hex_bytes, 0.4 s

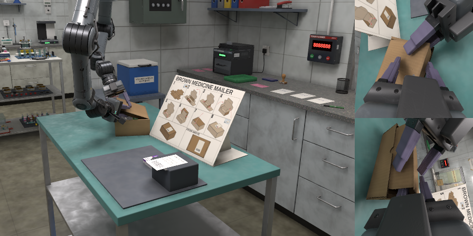R -231 451 1560, 43 29 86, 33 -93 16, 30. L -251 447 1598, 43 79 -44, -90 31 -32, 69. Base. Camera 560, 0 29 96, 100 -1 0

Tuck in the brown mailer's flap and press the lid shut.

7A87DA6F1800800800AE9800800800800800800473800800800
